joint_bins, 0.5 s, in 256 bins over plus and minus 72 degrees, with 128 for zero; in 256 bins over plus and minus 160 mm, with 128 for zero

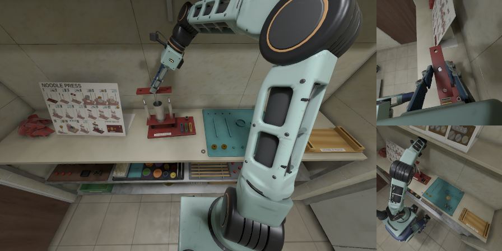R joints 16 28 45 81 15 68 -77, 504 299 303, -8 57 -82, 99 12 -1, 39. Torso joints 283. Base. Camera -2 137 616, 65 1 -76, 2 -100 0

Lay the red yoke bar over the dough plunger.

129 128 128 131 128 125 126 58 128 128 128 128
